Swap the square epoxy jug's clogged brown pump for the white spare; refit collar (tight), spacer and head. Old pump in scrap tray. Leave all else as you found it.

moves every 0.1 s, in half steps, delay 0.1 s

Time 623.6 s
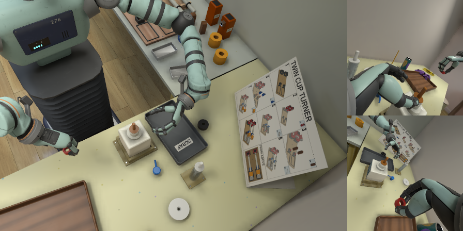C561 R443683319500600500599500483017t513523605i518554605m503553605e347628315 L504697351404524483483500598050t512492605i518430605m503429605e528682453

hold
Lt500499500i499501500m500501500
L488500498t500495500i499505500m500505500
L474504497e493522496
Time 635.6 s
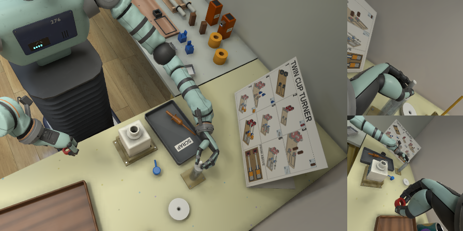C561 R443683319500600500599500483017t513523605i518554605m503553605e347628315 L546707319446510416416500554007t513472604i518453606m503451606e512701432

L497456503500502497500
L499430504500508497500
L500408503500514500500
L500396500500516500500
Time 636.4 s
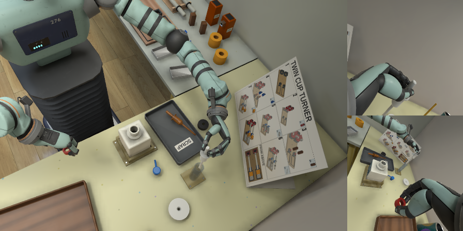C561 R443683319500600500599500483017t513523605i518554605m503553605e347628315 L543672320432511428427500568007t513472604i518453606m504452605e525682434

L426464542500518500500e515494544
L412486549500518500500e510506553
L408494551499518502500t502494498e507508550
L406498550499518502500
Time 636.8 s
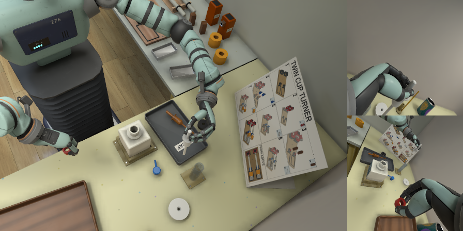C561 R443683319500600500599500483017t513523605i518554605m503553605e347628315 L526668330423511437436500577007t513472604i518453606m504452605e528681446

L408498548500518500500
L408498548498518499500
L408500551498516499500
L409498549500516500500
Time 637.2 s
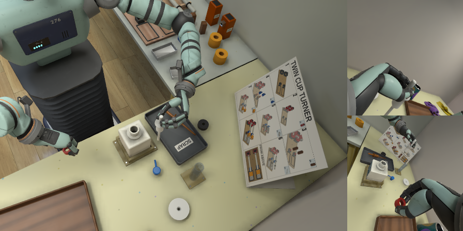C561 R443683319500600500599500483017t513523605i518554605m503553605e347628315 L506668340417511446446500584007t514473604i518453606m504452605e529680456

L412496546500516500500
L430498538500514500500
L451498527499510502500
L473498514499506502500
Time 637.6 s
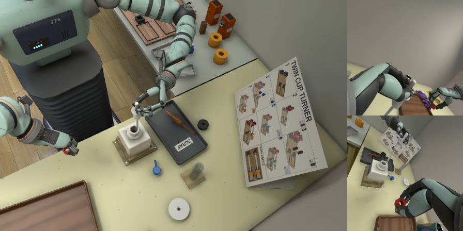C561 R443683319500600500599500483017t513523605i518554605m503553605e347628315 L490668348412511454454500589007t514473604i518453606m504452605e529678461

hold
hold
hold
hold
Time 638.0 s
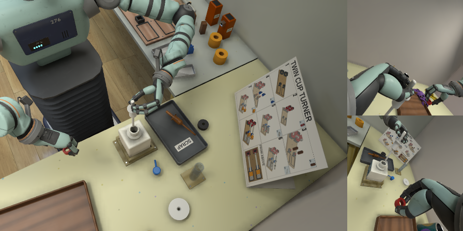C561 R443683319500600500599500483017t513523605i518554605m503553605e347628315 L489668349411510455455500589007t514473604i518453606m504452605e529679461

hold
L497496500
hold
L497498500
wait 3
L497512500503500497500t500493498
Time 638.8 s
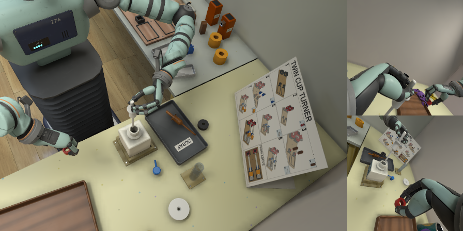C561 R443683319500600500599500483017t513523605i518554605m503553605e347628315 L489668349411510455455500589007t514473604i518453606m504452605e529679461

L498532499502500494500
L500552500
L499566502
L497572503
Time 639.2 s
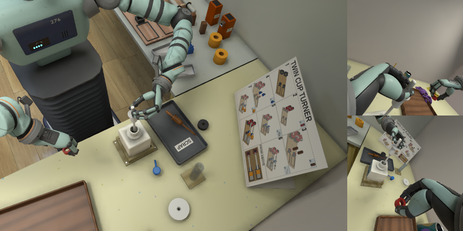C561 R443683319500600500599500483017t513523605i518554605m503553605e347628315 L489680348412513455455500589007t513472604i518453606m504452605e526686461

Rt500509498m501497499 L499570502
L499560502
L499548502
L499542502
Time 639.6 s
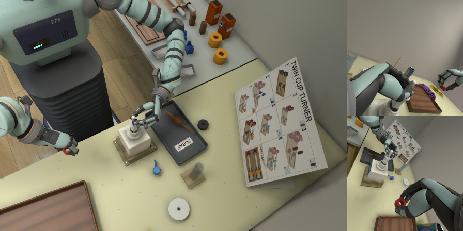C561 R443683319500600500599500483017t512523605i518554605m504553605e347628315 L490693348412513455455500589007t513472604i518453606m504452605e520698462

L496540502
L497536503
L499532502
L499518502
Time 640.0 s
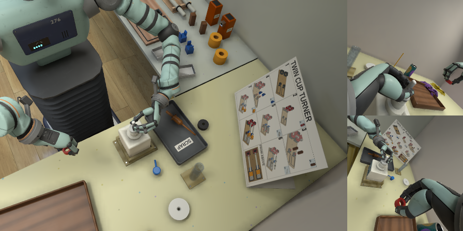C561 R443683319500600500599500483017t512523605i518554605m504553605e347628315 L489702348412513455455500589007t514472604i518453606m504452605e515704462

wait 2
Lt498495499m499502499
Lt498496499i500504499
L499500502t499499500i500501500m500501500
L499498502t500501500i500499500m501500500
Li500499500m501498500
Rt502509498 L502496501t500502500i500498500m500498500
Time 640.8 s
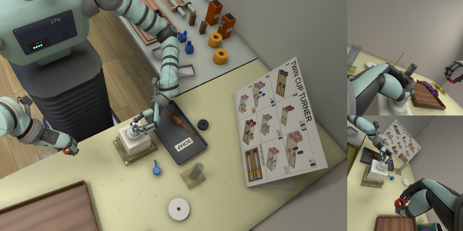C561 R443683319500600500599500483017t512523605i518554605m504553605e348628315 L489703348412513455455500589008t515473604i518451606m504451606e515705462

L515486510504500495500t500502500i500497500m500497500
L533476520506500490500t500506500i500493500m500492500
L549474525511498481500t499511500i500487499m500487499
L561476530516496472500t499516500i500483499m500484500
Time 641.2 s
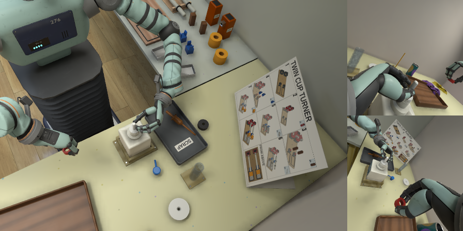C561 R443683319500600500599500483018t513523605i518554605m504553605e347628315 L495700351413519455454500589017t515476604i518447606m504446605e520697465

L568484528520496467500t499519500i500481499m499483500
L569494526520498467500t499520500i500481500m499482500e532426514
L569500524520498467500t499514500
L570504522520498467500t499507500
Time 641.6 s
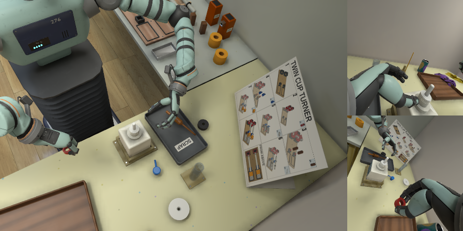C561 R443683319500600500599500483018t513523605i518554605m504553605e347628315 L510699357422546458452498588059t513497605i518425606m503426605e528681470

L570506522520496467500
L566510524518496466500
L563516524518498466500
L561518520520498467500
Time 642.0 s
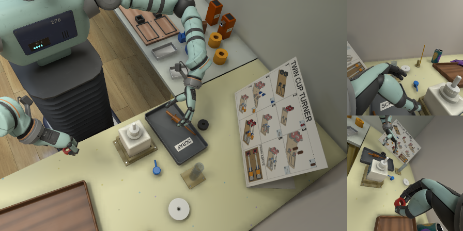C561 R444683319500600500599500483018t513523605i518554605m504553605e347628315 L526703362437569465449498586068t512501605i518421606m503421605e530672471

L557524519520496467500
L556530521520496467500
L553538521520496467500
L550542518520496467500
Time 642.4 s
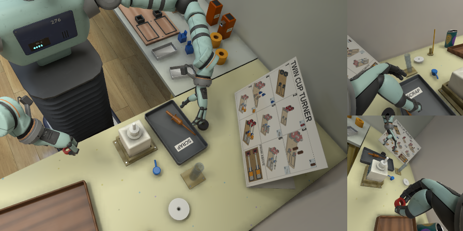C561 R444683319500600500599500483018t513523605i518554605m504553605e347628315 L540710367457587476447497585068t512501605i518421606m503421605e531668470

L548544517518498466500
L548548517518498466500
L543552517520496467500
L537550515520496467500
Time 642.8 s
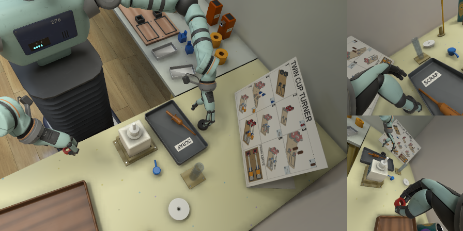C561 R444683319500600500599500483018t513523605i518554605m504553605e347628315 L552721371480597489445499583068t512501605i518421606m503421605e531670467

L522548508517498470500
L507544504512498476500
L502524501506498487500
L499504502
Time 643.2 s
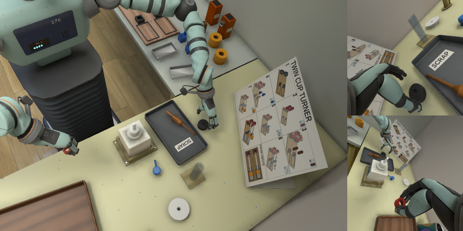C561 R444683319500600500599500483018t513523605i518554605m504553605e347628315 L557732373499600500443500582068t512501605i518421606m503421605e530674465

hold
hold
L497514500t500498500i500502500m500503500
L499530502t500496500i500504500m500505500
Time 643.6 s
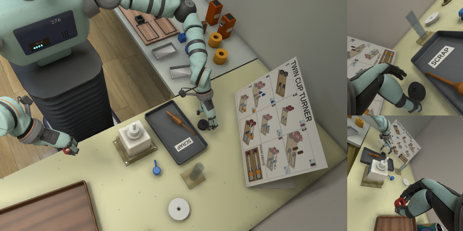C561 R443683319500600500599500483018t513523605i518554605m504553605e347628315 L557733373500600500443500582068t512501605i518421606m503421605e530675464

L497536503m500505500
L497532503t500496500i500504500m500505500
L499518502t500496500i500504500m500505500
Lt500496500i500504500m500505500
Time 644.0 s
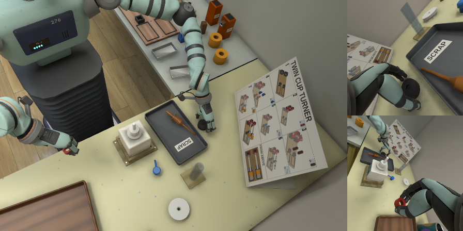C561 R444683319500600500599500483018t513523605i518554605m504553605e347628315 L557741373500600500443500582058t512497605i518425606m503427605e529679464

Lt500496500i500504500m500505500
Lt500496500i500504500m500505500
Lt500496500i500504500m500505500
Lt500496500i500505500m500505500
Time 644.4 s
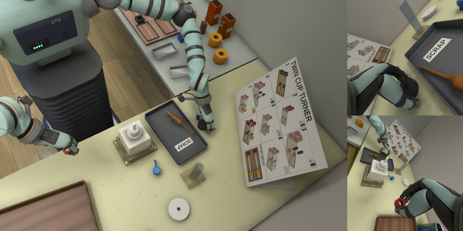C561 R443683319500600500599500483018t513523605i518554605m504553605e347628315 L557741373500600500443500582048t512492605i518430606m503432605e529679464

Lt500496500i500505500m500505500
L497494500t500496500i500505500m500505500
L497476500t500501500i500505500m500501500
L496456502501498498500t500501500i500506500m500499500
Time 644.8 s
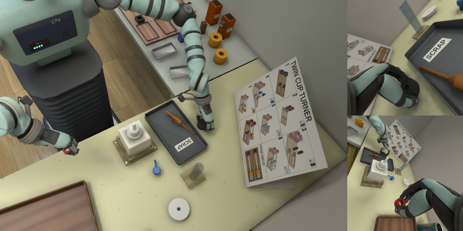C561 R444683319500600500599500483018t513523605i518554605m504553605e347628315 L557740373500600500443500582041t513490605i518435606m503437605e529678464

L488430498501488498500t500499500i500501500m500501500
L474412491500478500500t501490499i500504499m500503499
L453414484500472500500t501482497i499507498m500506498
L434422479500470500500t501480496i499511497m500506498
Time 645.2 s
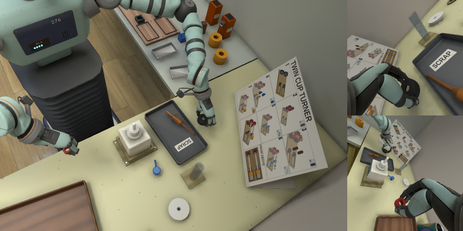C561 R444683319500600500599500483018t513523605i518554605m504553605e347628315 L553725372500600500434500575039t513490605i518437605m503437605e531672463

L425428474500470500500t501482497m500506499
L424432473500472500500t501482497i500513498m501508499
L421434473502472501500
L421432473502472501500m501508498
